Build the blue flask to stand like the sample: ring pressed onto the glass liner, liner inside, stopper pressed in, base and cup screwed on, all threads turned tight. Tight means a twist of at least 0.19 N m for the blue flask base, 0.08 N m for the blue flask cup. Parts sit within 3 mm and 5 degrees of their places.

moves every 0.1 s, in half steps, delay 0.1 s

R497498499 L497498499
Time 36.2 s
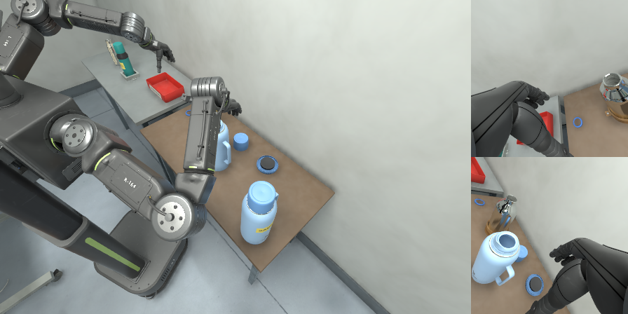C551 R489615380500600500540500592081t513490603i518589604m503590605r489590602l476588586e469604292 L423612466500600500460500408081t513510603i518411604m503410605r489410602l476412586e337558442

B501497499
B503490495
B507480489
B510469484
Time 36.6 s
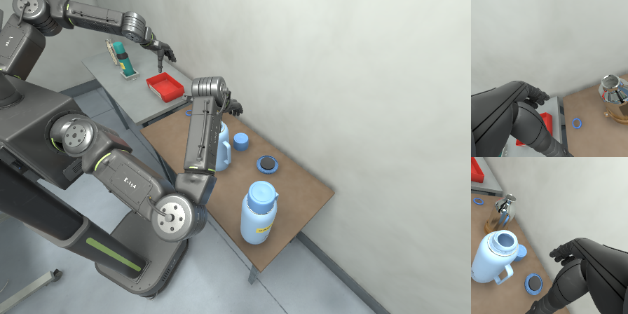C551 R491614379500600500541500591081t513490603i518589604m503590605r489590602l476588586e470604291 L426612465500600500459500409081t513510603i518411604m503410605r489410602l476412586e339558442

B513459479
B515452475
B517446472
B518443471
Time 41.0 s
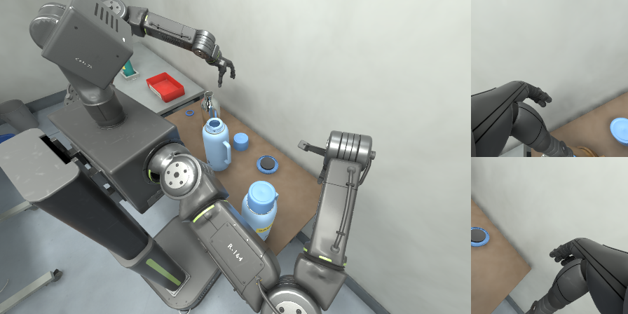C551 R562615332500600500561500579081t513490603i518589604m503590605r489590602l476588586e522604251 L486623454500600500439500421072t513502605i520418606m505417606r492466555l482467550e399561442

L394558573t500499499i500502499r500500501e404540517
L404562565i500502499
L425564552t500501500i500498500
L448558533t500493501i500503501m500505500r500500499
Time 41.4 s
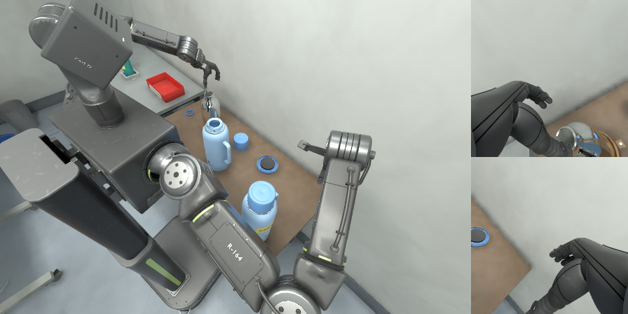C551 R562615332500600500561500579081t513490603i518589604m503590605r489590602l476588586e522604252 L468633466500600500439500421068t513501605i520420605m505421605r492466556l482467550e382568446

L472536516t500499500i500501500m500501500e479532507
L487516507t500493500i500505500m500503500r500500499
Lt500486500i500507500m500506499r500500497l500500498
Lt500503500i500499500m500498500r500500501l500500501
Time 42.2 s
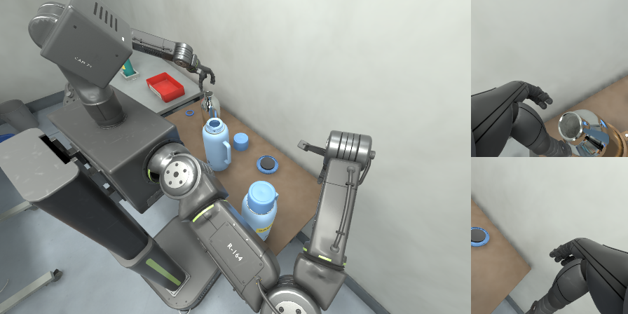C551 R562615332500600500561500579081t513490603i518589604m503590605r489590602l476588586e522604251 L464639470500600500439500421065t513499605i520422605m505422605r492466555l482467550e376574447

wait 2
L500512494
L501526491
L503542490
L502550495
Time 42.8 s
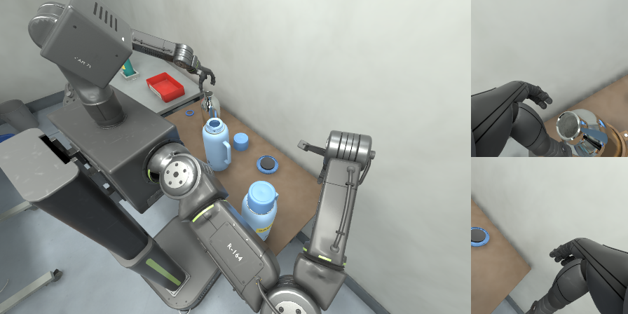C551 R562615332500600500561500579081t513490603i518589604m503590605r489590602l476588586e522604251 L464641469500600500439500420066t513500604i520422605m505421605r492466555l482467550e377575447

L501548497
L497542499
L497526499
hold
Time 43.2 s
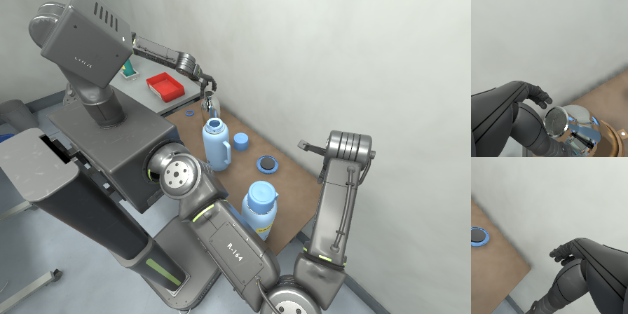C551 R562615332500600500561500579081t513490603i518589604m503590605r489590602l476588586e522604251 L465649468500600500439500420066t513500604i520422605m505421605r492466555l482467550e379579449

L497504499
Lt500497500i500504500m500503500
Lt500491500i500509500m500508500
Lt500488500i500513500m500512500
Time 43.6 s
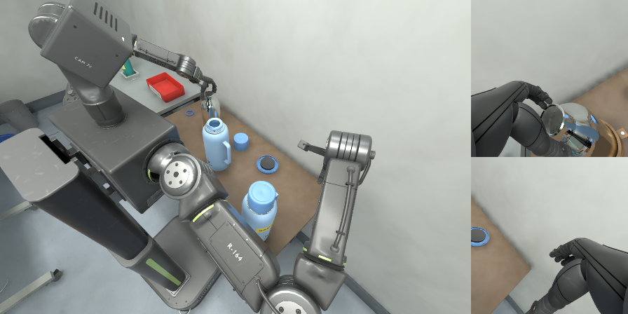C551 R562615332500600500561500579081t513490603i518589604m503590605r489590602l476588586e522604251 L465651468500600500439500421064t513499604i520423605m505422605r492466555l482467550e379580449

Lt500488500i500513500m500512500
L497498499t500489500i500502500m500512500
Lt500498500i500501500m500500499
Lt500491499i499504500m500502499r500500498l500500498
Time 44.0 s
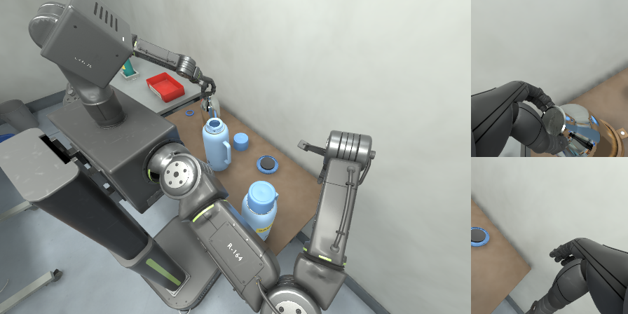C551 R562615332500600500561500579081t513490603i518589604m503590605r489590602l476588586e522604251 L465651468500600500439500421043t513489605i520433605m505433606r492466555l482467550e379580449

Lt501484497i499508499m500506497l501500498
Lt501484497i499509499m500508498r500500497
Lt501482496i499512498m500511497l501500498
Lt501482497r500500498
Lr500500498l500500498
Lr500500498l500500498
hold
L497494499m499509498r500500498l500499498
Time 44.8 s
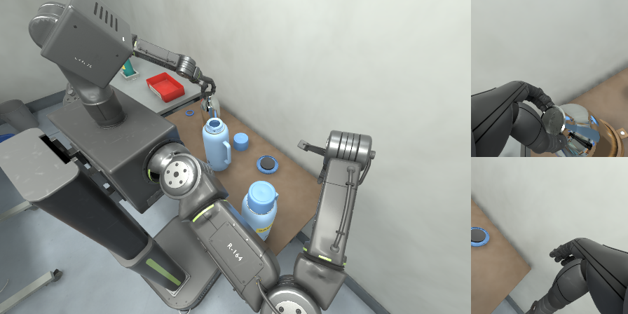C551 R562615332500600500561500579081t513490603i518589604m503590605r489590602l476588586e522604251 L465651468500600500439500421041t513488605i520435605m506434605r492466550l482467545e379580449

L497472499e501482496
L497444499e493470492
L497420499m500509498r500499499l500499499e488462489
L499410498e487462488
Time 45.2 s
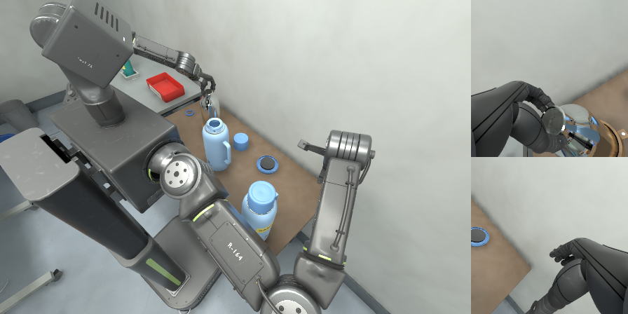C551 R562615332500600500561500579081t513490603i518589604m503590605r489590602l476588586e522604251 L465644469500600500439500420041t513488605i520435605m505434605r492466549l482466544e378576448

L502416495500504500500e490466489
L506428492500506500500r499499499e497472491
L514446486500510500500e504478494
L522464479500510500500e516482497
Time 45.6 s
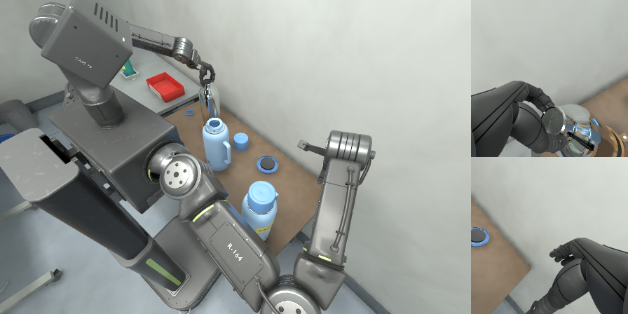C551 R562615332500600500561500579081t513490603i518589604m503590605r489590602l476588586e522604251 L465632468500600500438500422041t513488605i520435605m505434605r492465548l482465543e376572446

L536476468502512499500e530488500
L546484456502514499500e542486500
L561488445500516500500e557484499
L572492434499516498500e571484498
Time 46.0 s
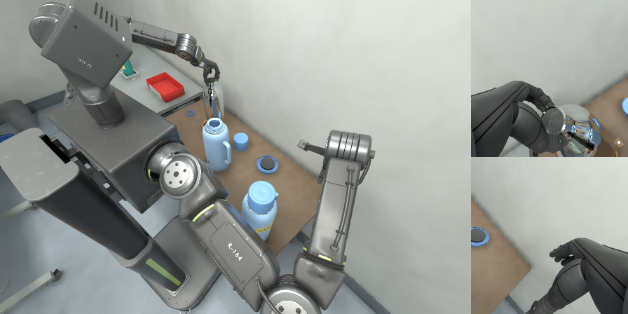C551 R562615332500600500561500579081t513490603i518589604m503590605r489590602l476588586e522604251 L473629461500600501431500428041t513488605i520435605m505434605r491465548l482465543e383568446

L584492426499516498500e585486495
L590494419499516498500e594488490
L597498413500516500500e603490485
L600498412500516500500e607494479
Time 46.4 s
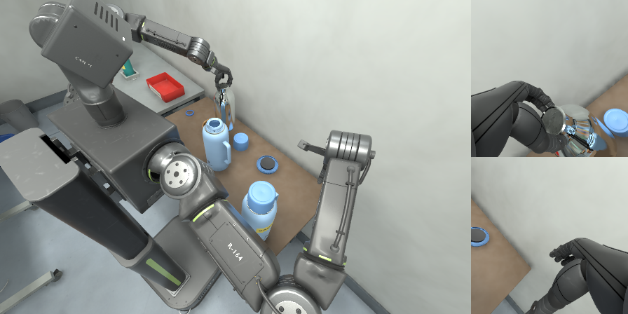C551 R562615332500600500561500579081t513490603i518589604m503590605r489590602l476588586e522604251 L487628450500600500425500434041t513488605i520435605m505434605r491465548l482465543e394566445

L602500409499516498500e610500474
L600504410499516498500e608504468
L600508410499514498500e609508460
L598514412499512498500e609516455
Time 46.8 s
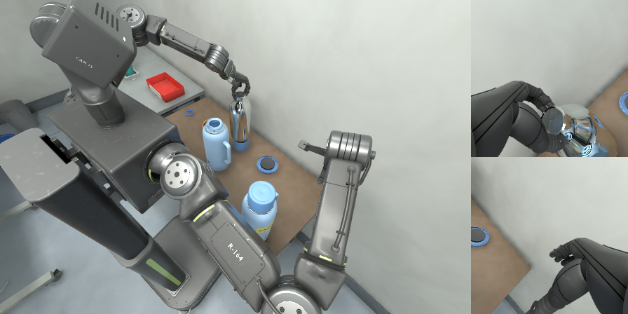C551 R562615332500600500561500579081t513490603i518589604m503590605r489590602l476588586e522604251 L505629434499600500419499441041t513488605i520435605m505434605r491465548l482465543e412566441

L597524415501510497500e607524450
L593530416501508497500e604534446
L587524423e594530442
L579512430e583536445
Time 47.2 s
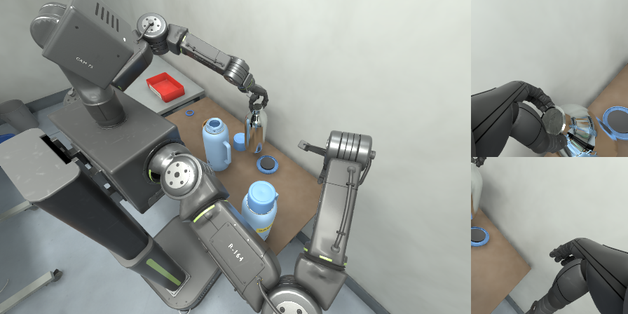C551 R562615332500600500561500579081t513490603i518589604m503590605r489590602l476588586e522604251 L523634420499600500416499446041t513488605i520435605m505434605r491465548l482465543e431569433

L568500440e566540453
L555496451e554546462
L541496465e541542471
L529496473e530532477
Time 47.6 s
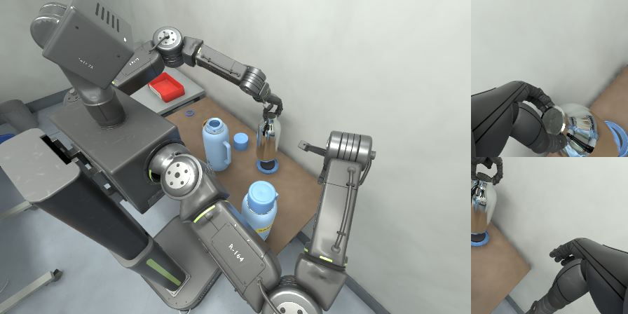C551 R562615332500600500561500579081t513490603i518589604m503590605r489590602l476588586e522604252 L536635409499600500416500446041t513488605i520435605m505434605r491465548l482465543e445577423

L517494483e520524484
L509496488e512522492
Le507514495
hold
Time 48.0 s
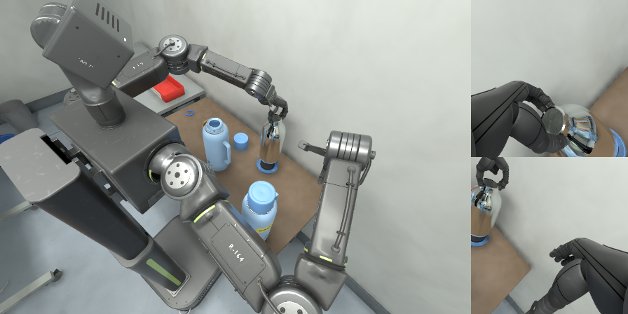C551 R562615332500600500561500579081t513490603i518589604m503590605r489590602l476588586e522604252 L539635406500600500416500446041t513488605i520435605m505434605r491465548l482465543e448581422

hold
hold
hold
hold
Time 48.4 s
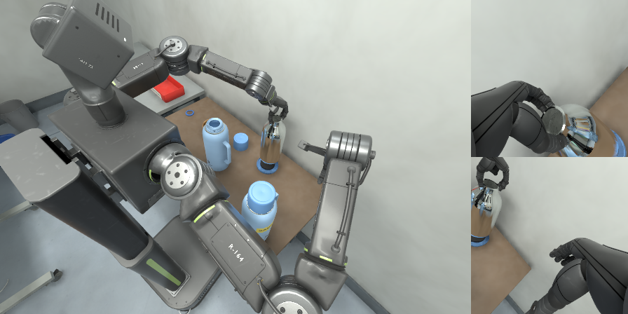C551 R562615332500600500561500579081t513490603i518589604m503590605r489590602l476588586e522604252 L539635406500600500416500446041t513488605i520435605m505434605r491465548l482465543e448581422

L494494500
hold
hold
hold
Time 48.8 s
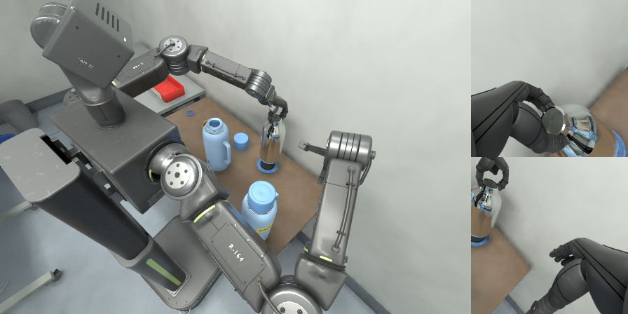C551 R562615332500600500561500579081t513490603i518589604m503590605r489590602l476588586e522604252 L538635407500600500416500446041t513488605i520435605m505434605r491465548l482465543e447581422

L498506501
L499516503e504524501
L499526504e507538502
L498530505t500481496m501509498r500499499e506546504
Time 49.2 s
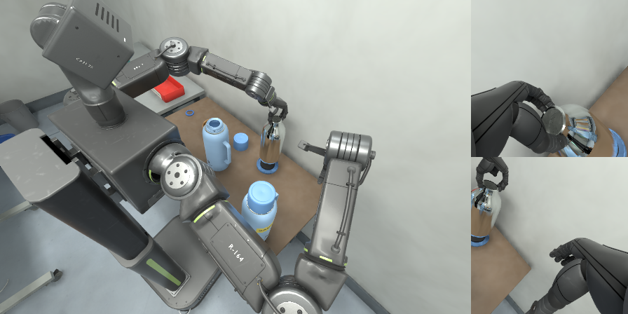C551 R562615332500600500561500579081t513490603i518589604m503590605r489590602l476588586e522604252 L539638407500600500416500446041t513488605i520435605m505434605r491465548l482465543e448584422

L498530505e502548506
L497526503
L496520501
L498514501e500530500
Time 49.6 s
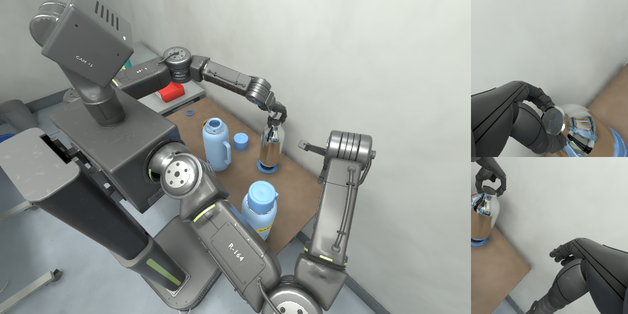C551 R562615332500600500561500579081t513490603i518589604m503590605r489590602l476588586e522603251 L539642408500600500416500446041t512488604i520435605m506434605r491464547l482465543e448590423

L497508499
L496508499t501486498i499508499m499507499
Lt500495500i500503500m500502500
L496502499t500501500i500499500m500499500
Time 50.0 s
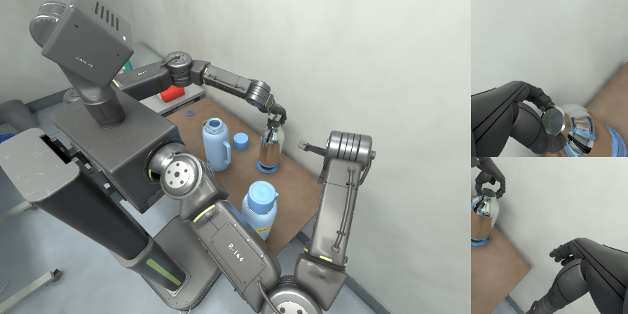C551 R562615332500600500561500579081t513490603i518589604m503590605r489590602l476588586e522603251 L539645408500600500416500446041t512488604i520435605m506434606r491464547l482465543e448594423

Lt500501500i500499500
Lt500501500i500498500m500498500
Lt500502500i500497500m500497500
Lt500505500i500494500m500494500r500501501l500500501
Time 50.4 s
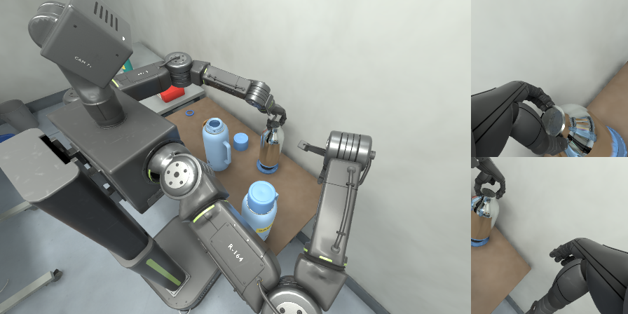C551 R562615332500600500561500579081t513490603i518589604m503590605r489590602l476588586e522603251 L539645408500600500416500446046t512491605i520433605m506432606r491464547l482465543e448594423

Lt501511500i500490500m500490500r500502503l500501503
Li500490500m500490500r500501505
Lr500501503l501502503
Lt500502500r500500502l501501503
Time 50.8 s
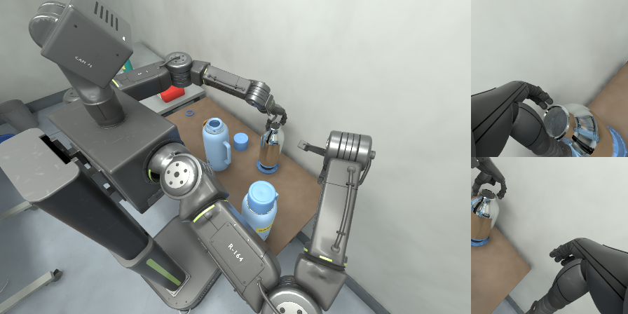C551 R562615332500600500561500579081t513490603i518589604m503590605r489590602l476588586e522603251 L539645408500600500416500446066t513501605i520422605m506421606r491466551l482466546e448594423

Lr500500502l501501502
hold
Lr500500502l500500502
Lr500500502
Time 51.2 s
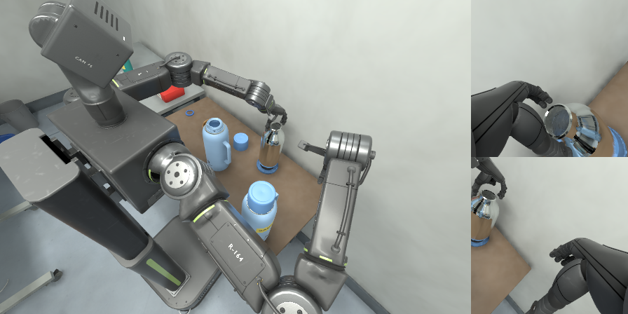C551 R562615332500600500561500579081t513490603i518589604m503590605r489590602l476588586e522603251 L539645408500600500416500446069t512502605i520421605m506420606r492466553l482468548e448594423

hold
Lr500500501
hold
hold
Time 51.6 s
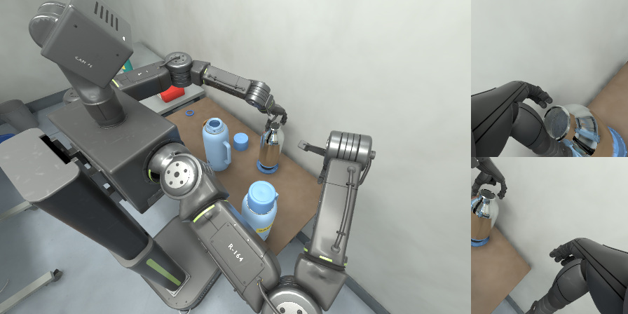C551 R562615332500600500561500579081t513490603i518589604m503590605r489590602l476588586e522603251 L539645408500600500416500446069t512502605i520421605m506420606r492466555l482467550e448594423

hold
L496472499
L491452505t500499500
L464454530500496500500t500496500i499502500m499502499
L433478556500494500500t500499500i499500500m499501500
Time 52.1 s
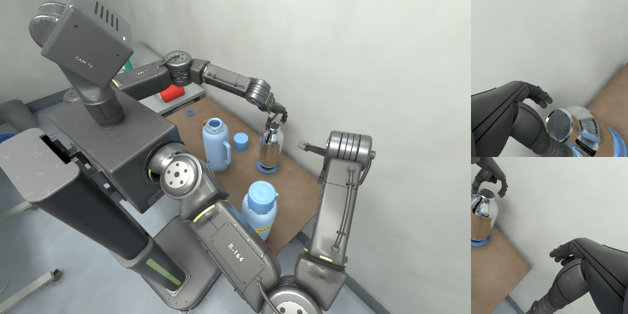C551 R562615332500600500561500579081t513490603i518589604m503590605r489590602l476588586e522603251 L539642408500600500416500446069t512502605i520421605m506420606r492466555l482467550e447592424

L409508579500490500500
L398526589498488501500
L397540592498488501500
L396546590499486503500t500501500e406518558
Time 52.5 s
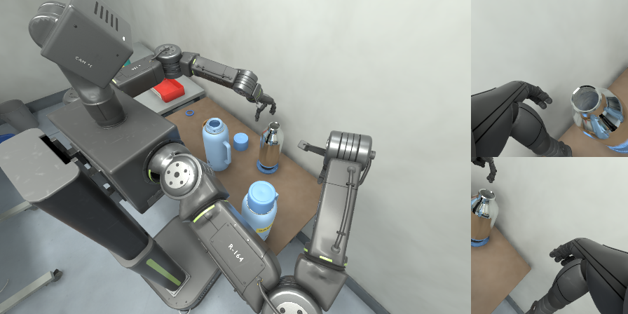C551 R562615332500600500561500579081t513490603i518589604m503590605r489590602l476588586e522603251 L526641419501600500418501442067t512500605i519421605m505421606r492466555l482467550e436592435

L397548587501486502500t500496500i500502500m500502499e404516553
L397548587501484502500t500499500i501501500m500501500e401518545
L397550587500484500500t500497500i500502500m500502500e399522540
L396552590500484500500t500501500i501500500m500499500e405520531
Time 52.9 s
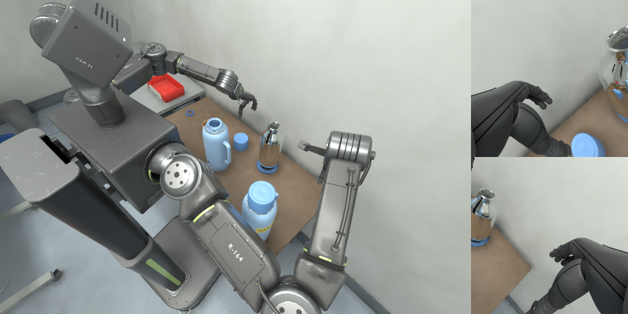C551 R562615332500600500561500579081t513490603i518589604m503590605r489590602l476588586e522604251 L509649434500600500423500436064t513498605i520422605m505422605r492466555l482467550e419595445

L398552589500482500500
L399550586501482502500m500499500
L401550586501482502500
L399552586501482502500t500501500i499500500
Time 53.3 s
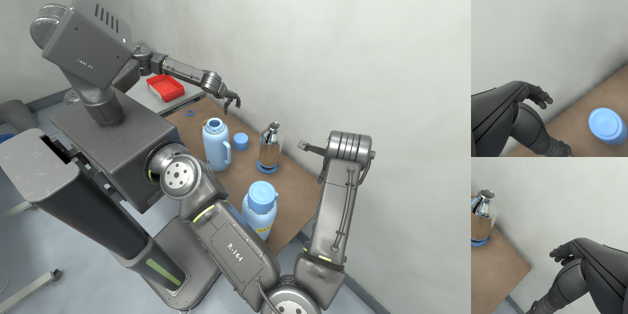C551 R562615332500600500561500579081t513490603i518589604m503590605r489590602l476588586e522604252 L489659452500600500431500427065t512499605i521422605m505421605r492466555l482467550e398600450

L399554586500482500500t500496500i499503500m500503500e414516503
L399554586500482500500t500499500i500501500m500501500
L399554586500482500500t500498500i500502500m500502500
L399556586500482500500t500501500i500499500
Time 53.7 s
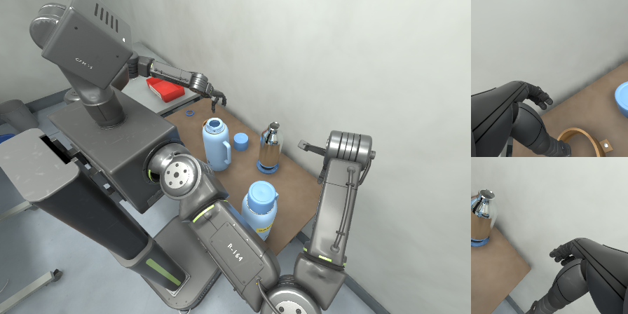C551 R562615332500600500561500579081t513490603i518589604m503590605r489590602l476588586e522604252 L472668467500600500440500420062t513498605i520424605m505423605r492466555l482467550e383603450

L401556586500482500500m501500500
L401556586500484500500i500499500e445512490
L401556586501484502500e456510490
L403556585500484500500i500501500e463510490
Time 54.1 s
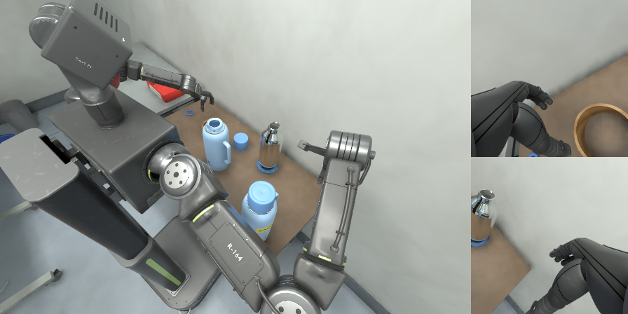C551 R562615332500600500561500579081t513490603i518589604m503590605r489590602l476588586e522604252 L457677480500600500447500415062t512498605i520423605m506423605r492466555l482467550e374606449

L403558585502484499500t500497500i500502500m499503500e469516490
L403560585502486499500t500500499i500501500m499500500
L404564583503486501500t500497500i500502500m500502500
L407566579501488502500t500501500i500499500m500499500
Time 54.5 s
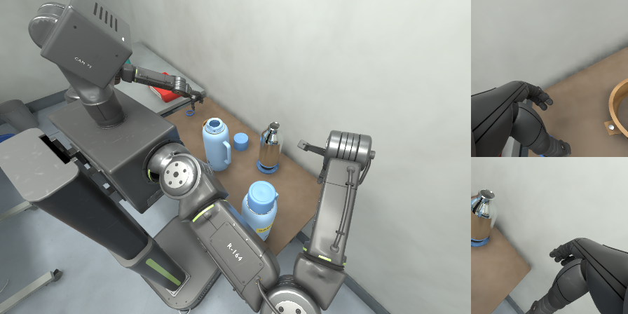C551 R562615332500600500561500579081t513490603i518589604m503590605r489590602l476588586e522604251 L439688496500600500456500410060t513497604i520424605m505424605r492466555l482467550e368609447

L420566568500490500500
L438560552502492499500
L462540530
L483520512
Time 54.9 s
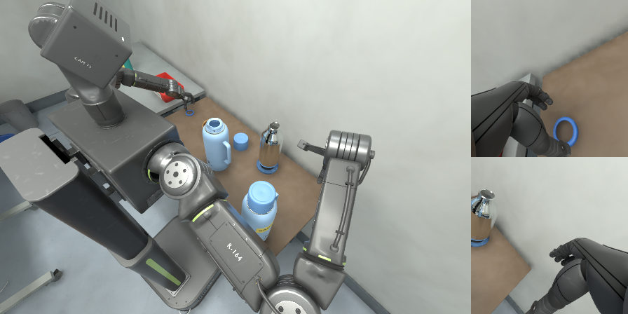C551 R562614332500600500561500579081t513490603i518589604m503590605r489590602l476588586e522604252 L426700508500600500461500408061t512497605i520424605m505424605r492466555l482467550e369614446

hold
hold
hold
hold
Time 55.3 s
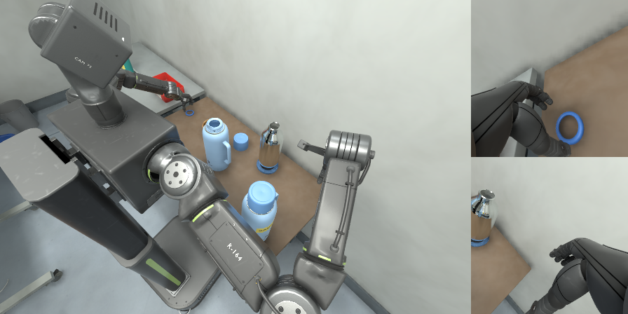C551 R562615332500600500561500579081t513490603i518589604m503590605r489590602l476588586e522604251 L424701509500600500462500408061t512497605i520424605m505424605r492466555l482467550e369615446

hold
L501500497
hold
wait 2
L502520499
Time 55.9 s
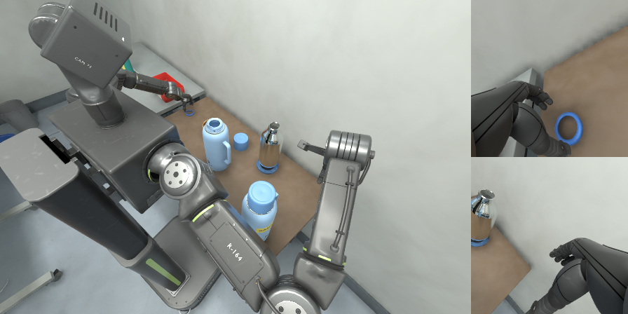C551 R562615332500600500561500579081t513490603i518589604m503590605r489590602l476588586e522604252 L425701509500600501462500408061t512497605i520424605m505424605r492466555l482467550e369615446

L502540499
L502556499e535530498
L500554500
L499536498500500500500
